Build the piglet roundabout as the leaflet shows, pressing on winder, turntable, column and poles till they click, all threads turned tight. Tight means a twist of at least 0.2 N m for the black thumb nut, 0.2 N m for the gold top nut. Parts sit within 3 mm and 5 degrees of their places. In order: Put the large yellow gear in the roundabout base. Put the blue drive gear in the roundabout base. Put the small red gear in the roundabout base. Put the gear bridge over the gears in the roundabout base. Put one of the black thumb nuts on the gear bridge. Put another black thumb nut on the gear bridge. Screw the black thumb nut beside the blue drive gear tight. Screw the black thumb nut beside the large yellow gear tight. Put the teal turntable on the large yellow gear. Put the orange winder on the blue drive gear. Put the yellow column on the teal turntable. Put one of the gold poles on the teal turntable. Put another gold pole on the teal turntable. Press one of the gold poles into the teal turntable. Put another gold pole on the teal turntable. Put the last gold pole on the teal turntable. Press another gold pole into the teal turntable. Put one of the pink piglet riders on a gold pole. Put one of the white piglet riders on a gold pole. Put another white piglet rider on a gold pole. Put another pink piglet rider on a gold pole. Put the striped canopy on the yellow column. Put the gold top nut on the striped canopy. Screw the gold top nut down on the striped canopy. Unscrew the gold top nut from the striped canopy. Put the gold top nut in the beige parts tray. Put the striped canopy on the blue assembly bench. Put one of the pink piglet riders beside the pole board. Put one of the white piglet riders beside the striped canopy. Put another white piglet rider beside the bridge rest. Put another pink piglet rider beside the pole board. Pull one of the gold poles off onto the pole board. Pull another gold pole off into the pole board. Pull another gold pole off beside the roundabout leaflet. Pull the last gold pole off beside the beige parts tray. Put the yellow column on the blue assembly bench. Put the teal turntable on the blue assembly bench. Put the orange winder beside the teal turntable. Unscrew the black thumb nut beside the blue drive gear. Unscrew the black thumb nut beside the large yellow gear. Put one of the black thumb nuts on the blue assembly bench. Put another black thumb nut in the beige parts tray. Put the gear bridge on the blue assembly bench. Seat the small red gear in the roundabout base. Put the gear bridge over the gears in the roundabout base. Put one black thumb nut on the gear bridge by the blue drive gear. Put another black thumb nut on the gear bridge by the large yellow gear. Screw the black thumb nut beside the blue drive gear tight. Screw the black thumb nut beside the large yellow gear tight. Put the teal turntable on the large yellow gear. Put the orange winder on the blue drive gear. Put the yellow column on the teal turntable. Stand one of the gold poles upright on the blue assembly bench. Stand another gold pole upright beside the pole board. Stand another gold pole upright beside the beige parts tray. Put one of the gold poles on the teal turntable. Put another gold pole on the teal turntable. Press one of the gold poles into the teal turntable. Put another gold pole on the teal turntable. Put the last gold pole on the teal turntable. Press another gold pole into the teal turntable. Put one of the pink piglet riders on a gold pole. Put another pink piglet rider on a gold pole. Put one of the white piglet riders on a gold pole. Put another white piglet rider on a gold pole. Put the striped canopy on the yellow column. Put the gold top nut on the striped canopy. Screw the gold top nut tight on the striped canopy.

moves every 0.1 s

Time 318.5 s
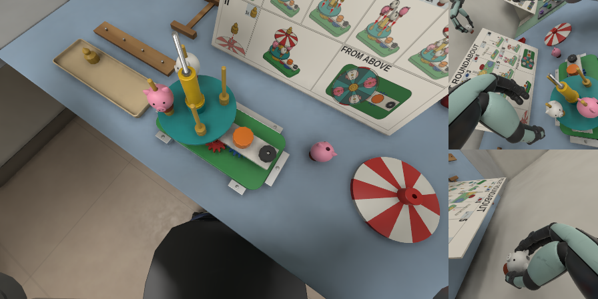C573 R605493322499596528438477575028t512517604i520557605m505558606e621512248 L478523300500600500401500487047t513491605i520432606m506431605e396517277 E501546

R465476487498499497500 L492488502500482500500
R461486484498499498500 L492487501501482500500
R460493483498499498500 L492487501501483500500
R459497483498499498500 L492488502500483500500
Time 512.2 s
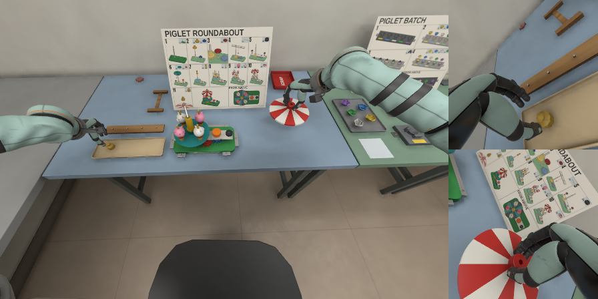C557 R561597358502600501451500587018t513523604i520553606m505555605e614557277 L392614335497600499537500407035t512485605i520437605m505436605e369537254 E501546

R549521507500506499500t500512496m500493497
R549521508501507499500t500514496i499494498m500491497
R549521508501507499500
R546521507500506499500
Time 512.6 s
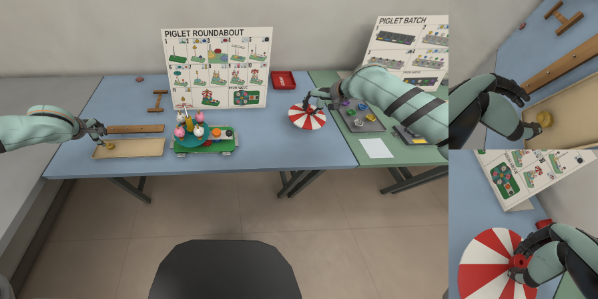C557 R582607362503600501459500591018t512523604i520552605m505555605e618560272 L392614335497600499537500407035t512485605i520437605m505436605e369537254 E501546

R536521505500504499500
R524519503501503499500
R511511501
hold
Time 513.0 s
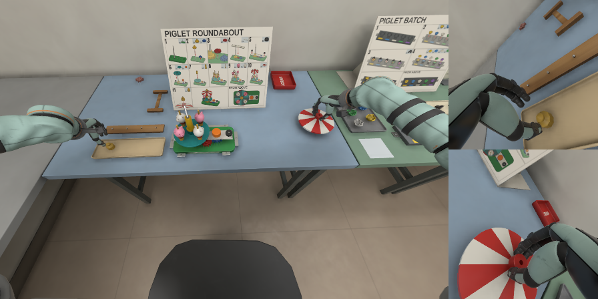C557 R594616364504600501464500593018t512523604i520552605m505555605e617564271 L391614335497600499537500407035t512485605i520437605m505436605e369537254 E501546

Rt501509498i500497500m500493498
hold
R500498499i500497499
Rt500510498
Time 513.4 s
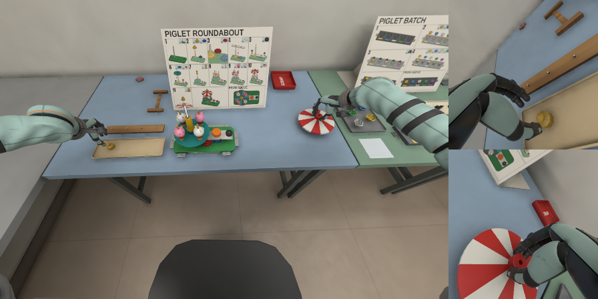C557 R594616364504600501464500593018t513523604i520552606m506555606e618564271 L392614335497600499537500407035t512485605i520437605m505436605e369537254 E501546

hold
R499498499
hold
hold
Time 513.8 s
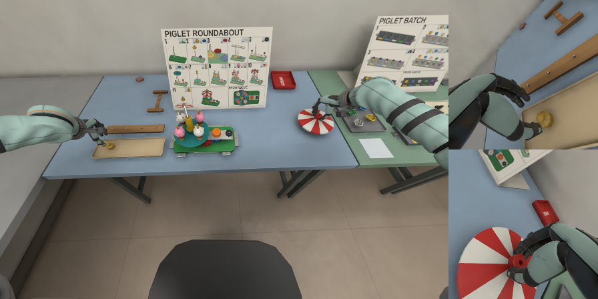C557 R594616364504600501464500593018t513523604i521552605m506555606e617564271 L392614335497600499537500407035t512485605i520437605m505436605e369537254 E501546

hold
R500505499501501500500
R499510498
R499509498
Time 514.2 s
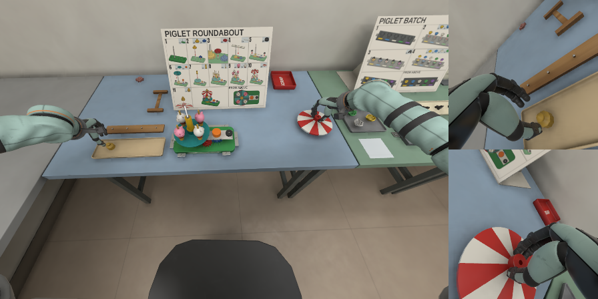C557 R594618364504600502465500594018t513523604i521552605m506555606e617565271 L392614335497600499537500407035t512485605i520437605m505436605e369537254 E501546

R499506499501500500500
R500504499
R500503498
hold
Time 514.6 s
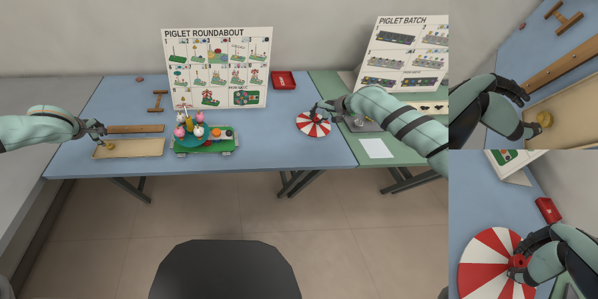C557 R593621364504600503465499594018t513523604i521552605m506555606e617567270 L392614335497600499537500407035t512485605i520437605m505436605e369537254 E501546

hold
Rt501512497i499496499m499492497
Rt501513496m499492496
Rt501511497m500493497 L503497499500501500500t500503500i500498500m500498500
Rt500504499i500499499m500498499 L519492499500503500500t500508500i500492500m500493500
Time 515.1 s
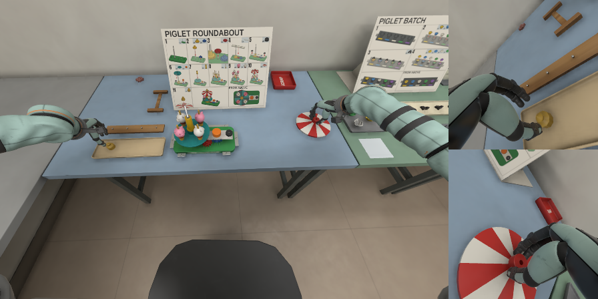C557 R593621364504600503465499594018t513523604i520552605m505555605e617567271 L393613335497600499536500407038t512486605i520436605m505435605e370537254 E501546

Rt500499500i500501500m501501500 L537486499500506500500
R500499499t500498500i500502500m500501500 L546482499500508499500
Rt500498500i500502500m500502500 L549481499501508499500e506500516
R501498499t500498500i500503500m500503500 L550482499500508499500e508500520
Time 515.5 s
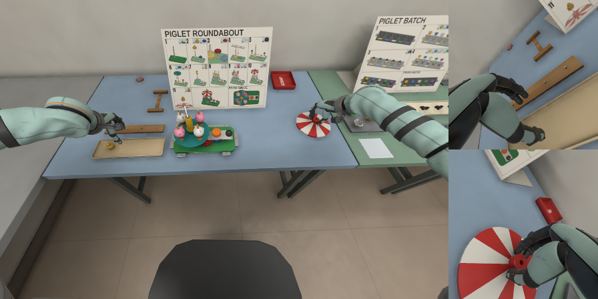C557 R593621364504600503465499594022t513521604i521554605m505557605e617567271 L413606335498600500525501403050t512492605i520429605m505430605e371537259 E501546

R500496499t500495500i500507500m500507500 L550481499500508499500e511501524
R499489499t500494500i500509500m500508500 L549481499500508499500
R499481499m500505500 L549481499500509499500
R499477498 L549481498500509499500
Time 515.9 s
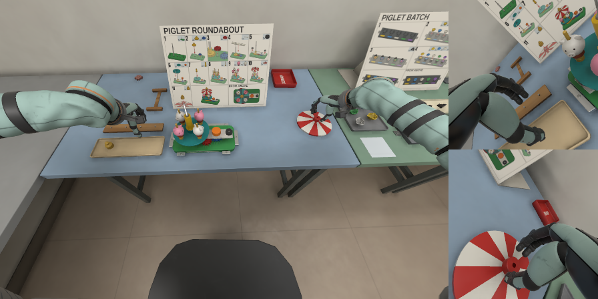C557 R593615363505600503465499594036t513515604i521563605m505564605e618564269 L435597334499600500512500401050t512492605i520429605m505430605e376536268 E501546

R499479497t500499500 L549482498500508499500
R499486498 L550482499500508499500
R500495499i499500500 L548483499500508499500
R500499500 L538491499500507499500
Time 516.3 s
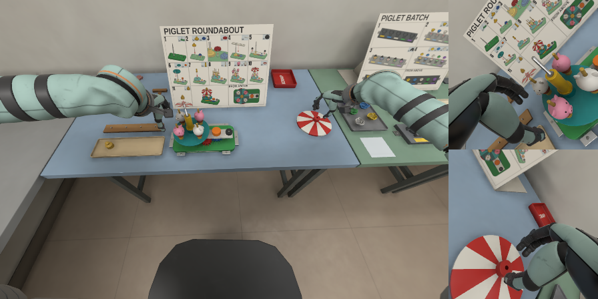C557 R593610363504600503465499594037t512515604i520564605m505564605e619561269 L456590334499600500500500400050t512492605i520429605m505430605e386536281 E501546

L527498499500505499500
L513499498
L503499498
hold
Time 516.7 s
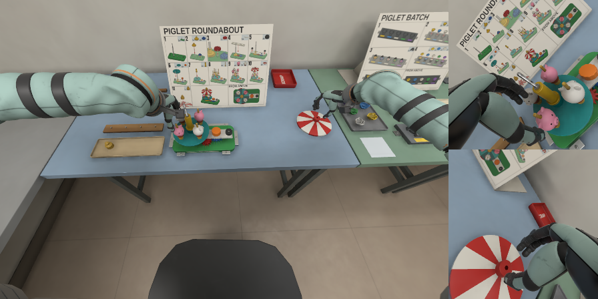C557 R593610363504600503465499594037t512515604i520564605m505564605e619561269 L462591334500600500497500400050t512492605i520429605m505430605e390537285 E501546

hold
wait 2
L499499499
L498499499
hold
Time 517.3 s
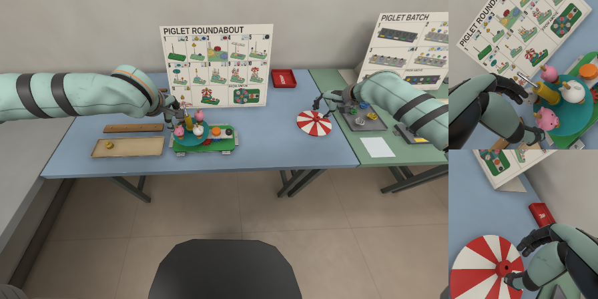C557 R593611363504600503465499594037t512515604i520564605m505564605e619562269 L461591334500600500497500400050t512492605i520429605m505430605e390537285 E501546

hold
hold
L501507498
L501515498
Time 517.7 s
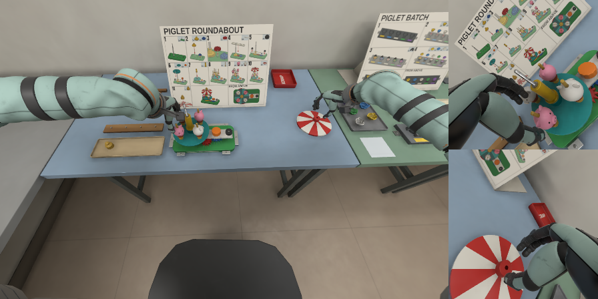C557 R593611363504600503465499594037t512515604i520564605m505564605e619562269 L462593334500600500497500400050t512492605i520429605m505430605e390538285 E501546

L501519498
L500519498
L499515499
L499511499
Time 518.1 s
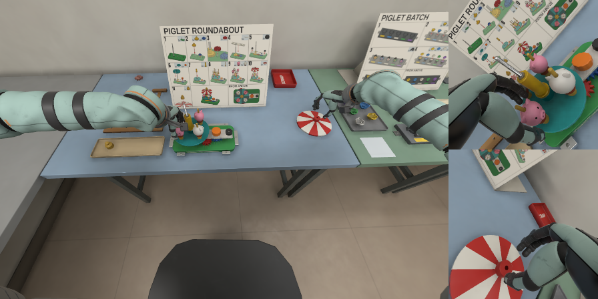C557 R593611363504600503465499594037t512515604i520564605m505564605e619562269 L462601333500600500497500400050t512492605i520429605m505430605e390543286 E501546

L500505499
hold
hold
Lt501497500i500504500m500503500
Lt501494500i500506500m500505500
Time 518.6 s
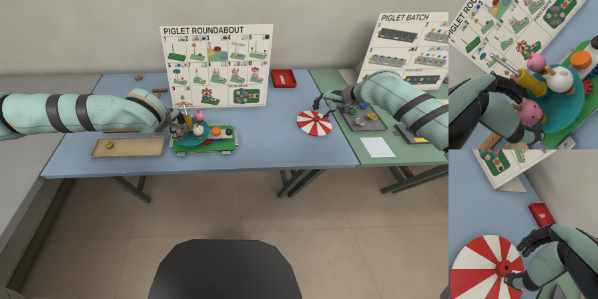C557 R593611363504600503465499594037t512515604i520564605m505564605e619562269 L462602333500600500497500400048t512491605i520431605m505431605e390544286 E501546

hold
Lt500495500i500505500m500505500
Lt500496500i500505500m500505500
Lt500496500i500505500m500505500
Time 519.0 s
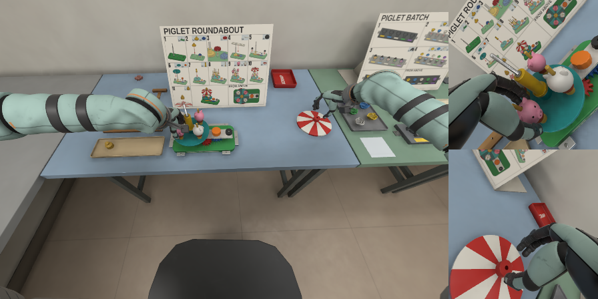C557 R593611363504600503465499594037t512515604i520564605m505564605e619562269 L462602333500600500497500400035t513485605i520437605m505437605e390544286 E501546

Lt500496500i500504500m500505500
Lt500496500i500504500m500505500
Lt500496500i500504500m500505500
Lt500501500i500504500m500499500
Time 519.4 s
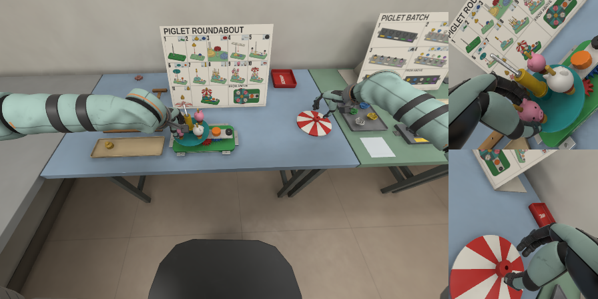C557 R593611363504600503465499594037t512515604i520564605m505564605e619562269 L462602333500600500497500400029t513483605i520441605m505441606e390544286 E501546

Lt500497499i499500500m500501499
Lt500492499i499501500m500503499
L499498498t500491499m500504499
L499493498t500494499m500503499
